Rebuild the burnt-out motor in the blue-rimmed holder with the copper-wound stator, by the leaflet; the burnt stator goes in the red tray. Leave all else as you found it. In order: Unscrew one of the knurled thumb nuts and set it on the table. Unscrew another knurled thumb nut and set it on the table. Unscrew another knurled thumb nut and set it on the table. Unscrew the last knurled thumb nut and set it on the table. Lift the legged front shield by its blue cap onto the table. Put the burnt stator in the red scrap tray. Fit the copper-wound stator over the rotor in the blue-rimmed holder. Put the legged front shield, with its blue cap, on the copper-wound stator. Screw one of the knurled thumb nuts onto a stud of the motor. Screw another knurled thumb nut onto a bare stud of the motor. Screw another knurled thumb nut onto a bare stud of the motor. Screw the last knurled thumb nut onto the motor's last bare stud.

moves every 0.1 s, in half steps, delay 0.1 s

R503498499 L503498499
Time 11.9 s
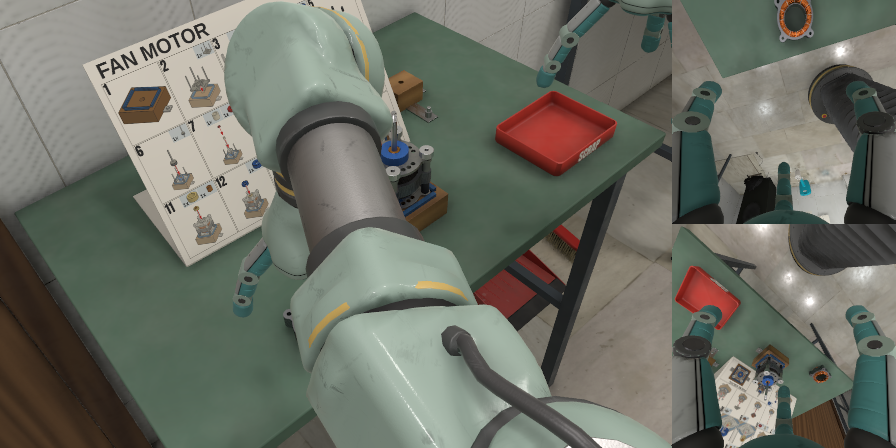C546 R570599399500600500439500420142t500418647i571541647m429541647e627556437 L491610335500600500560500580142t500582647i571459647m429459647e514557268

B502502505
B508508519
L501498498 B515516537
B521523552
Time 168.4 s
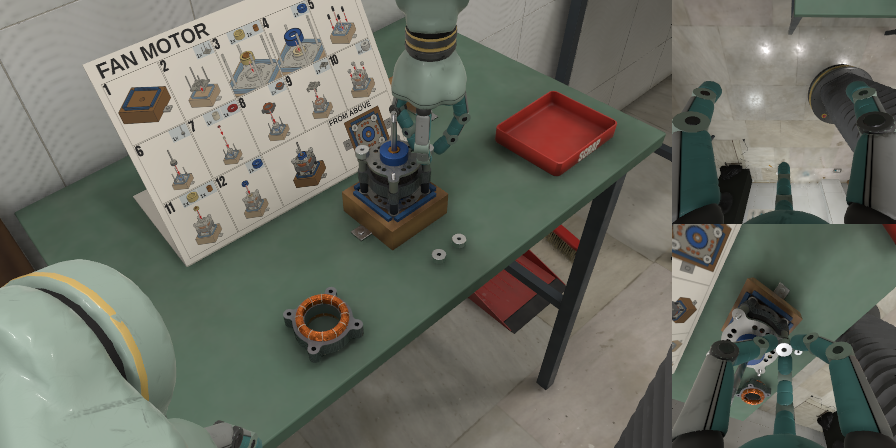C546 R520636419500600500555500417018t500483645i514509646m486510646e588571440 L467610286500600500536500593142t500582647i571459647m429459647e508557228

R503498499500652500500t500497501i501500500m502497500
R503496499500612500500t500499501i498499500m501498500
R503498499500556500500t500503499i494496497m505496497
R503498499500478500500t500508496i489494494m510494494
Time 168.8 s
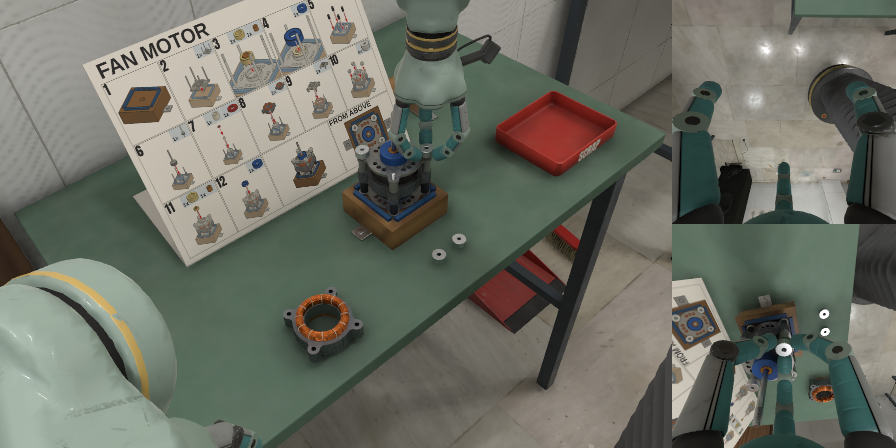C546 R520636419500600500488500401018t500482646i514509646m486509646e588573440 L467610286500600500536500593142t500582647i571459647m429459647e508557228

R503498499500412500500t500507497i491495495m509494495
R503496499500370500500t500504499i493496497m507496497
R503496499500350500500t500504499i494496497
R501496498500344500500t500505498i493495496m509496496
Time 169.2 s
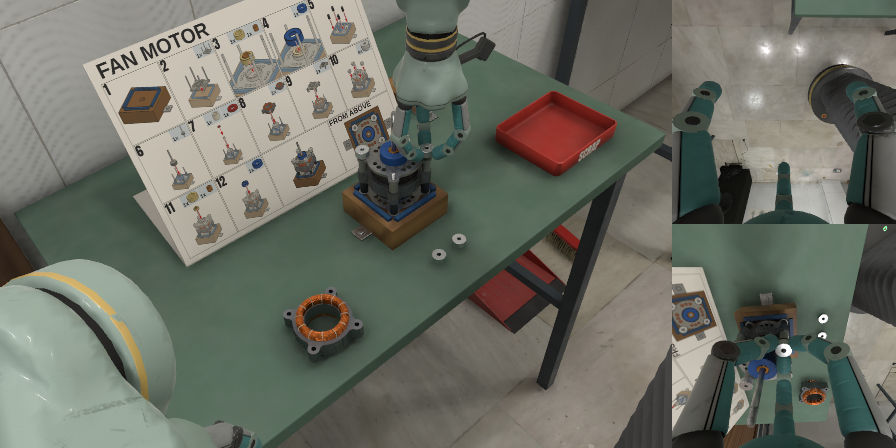C546 R521636419500600500517500401015t500484645i512508645m486508646e588572440 L467610286500600500536500593142t500582647i571459647m429459647e508557228

R501496498502348501500t500504498i494496497m507497497
R501496498501388503500t500501499i498499499m502499499
R503496499499444502500t500499500i501500500m499500500
R503496499500522500500
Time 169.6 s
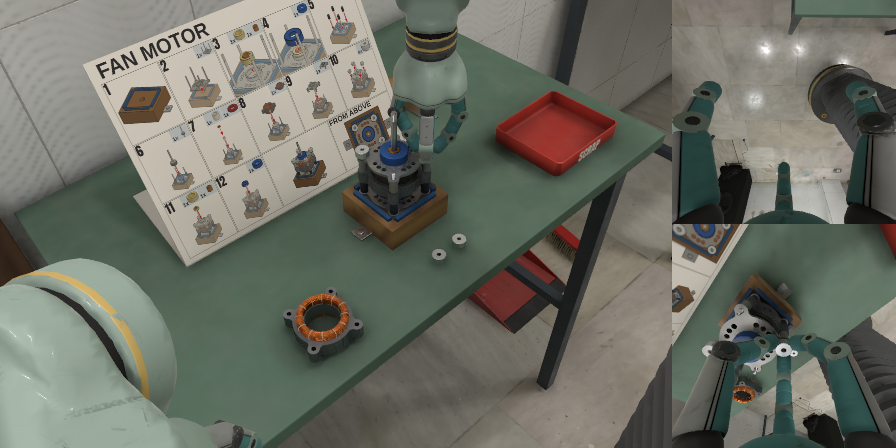C546 R521636419500600500585500447016t500483646i513508646m486508646e588569440 L467610286500600500536500593142t500582647i571459647m429459647e508557228

R502496501500586500500
R503498499500630500500
R503498499500650500500
R503498499500658500500i498500499
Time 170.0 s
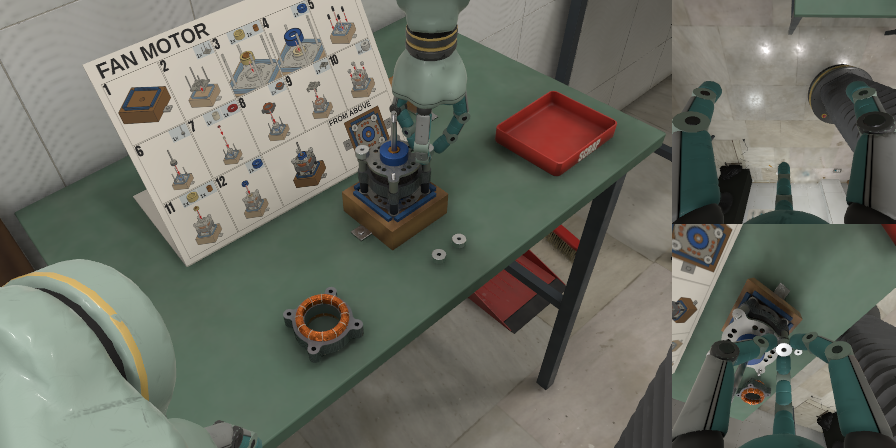C546 R521636419500600500564500423018t500482646i515508646m485508646e588571440 L467610286500600500536500593142t500582647i571459647m429459647e508557228

R501498498500652500500t500502501i500501501m499501501
R501498498500612500500t500503501i501501501
R503498499498556499500t500504500
R503496499500480500500t500502498i496498498m504497498
